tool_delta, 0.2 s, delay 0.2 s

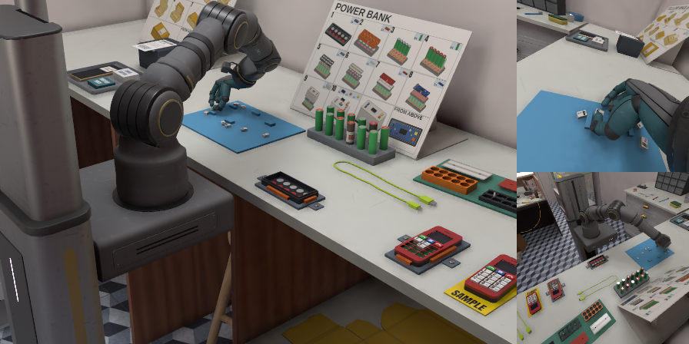R -117 630 1673, -45 88 -18, -37 0 93, 8, tips 15 25 91, 15 54 92, 6 36 63. Base. Camera 640, 0 44 90, 100 0 0

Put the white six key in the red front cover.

R499500501500500500492t500506500i501495500m500500500 B500500500
